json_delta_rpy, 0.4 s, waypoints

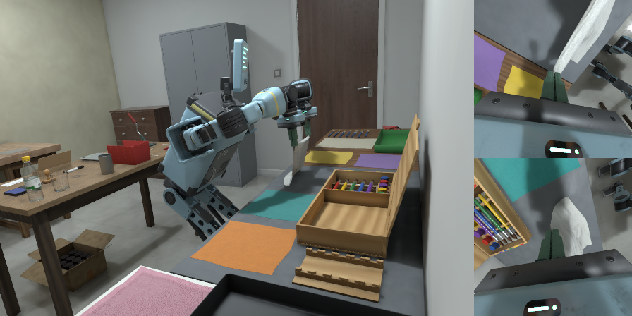R 514 -121 188, 10 -1 -99, -97 24 -10, 2. L 516 102 187, 12 0 -99, -96 -25 -11, 2. Base. Camera 928 -1428 495, -46 85 -25, 89 45 -9

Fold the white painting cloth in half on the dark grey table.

{"right": {"position": {"x": 32.6, "y": 0.6, "z": -25.7}, "grip": 0.00}, "left": {"position": {"x": 32.8, "y": 0.2, "z": -24.6}, "rotation": {"roll": 0.4, "pitch": 0.2, "yaw": 0.0}, "grip": 0.00}, "base": {"forward": -0.1, "left": -0.1, "turn_left": 0.0}}
